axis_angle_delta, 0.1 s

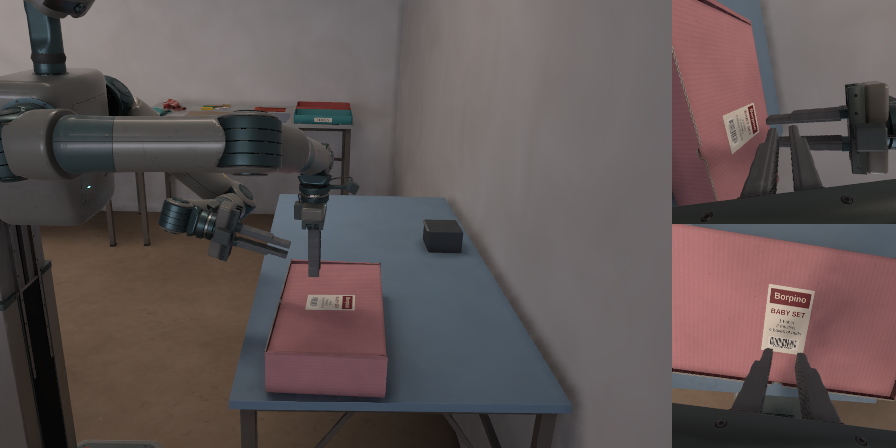R 602 3 179, 1 0 -100, -6 -100 0, 30. L 530 24 217, 96 -6 -27, 27 -2 96, 14. Base. Camera 620 -1260 752, 2 94 -34, 100 -1 3

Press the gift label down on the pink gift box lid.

right position: 0.0 0.0 2.6
left position: 0.0 0.0 2.6
base: 0.0 0.0 0.0
